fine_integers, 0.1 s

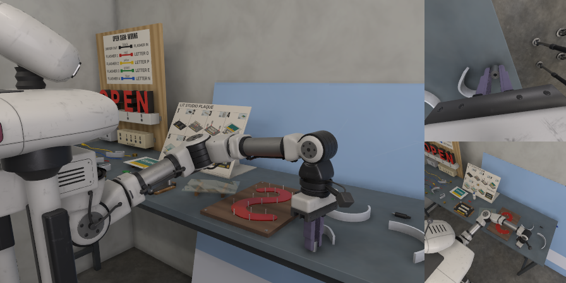R 576 -415 20, 0 0 -100, -98 19 0, 18. Base. Camera -92 -704 406, 73 65 -21, 66 -75 -2
57650,-41523,1968,20029,-24180,-23,1768,0,0,0

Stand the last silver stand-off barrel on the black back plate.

57701,-41437,4468,20032,-24176,-29,0,10,25,1
